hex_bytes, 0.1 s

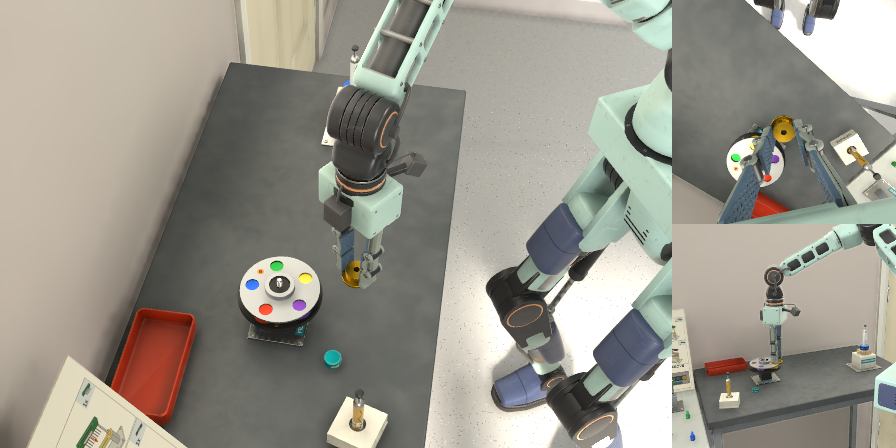R 36 966 723, 0 100 0, 70 0 -71, 31. Camera 1105, 1 77 64, 100 -1 0

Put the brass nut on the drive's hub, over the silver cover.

74374E7B47F88078B8D02
